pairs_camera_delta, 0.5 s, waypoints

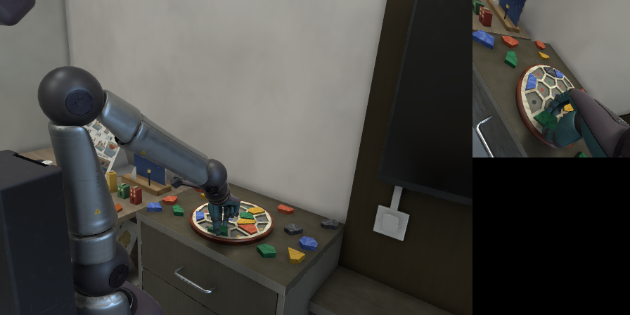R -47 198 999, -1 94 34, 24 -33 91, 26, tips 14 27 124, 23 68 125, 6 69 125, -10 42 56, -22 42 51. Base. Camera 548, 6 -94 -32

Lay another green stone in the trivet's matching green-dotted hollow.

position x=+1 y=-13 z=-2 rotation rx=-0.1 ry=-0.2 rz=+0.1 grip=+24 thumb thumb_x=+1 thumb_y=-14 thumb_z=+0 index index_x=+0 index_y=+13 index_z=+0 middle middle_x=+0 middle_y=+12 middle_z=+0 ring ring_x=+0 ring_y=-2 ring_z=+3 little little_x=+0 little_y=+0 little_z=+2 | base forward=+0 left=+0 turn_left=+0.0
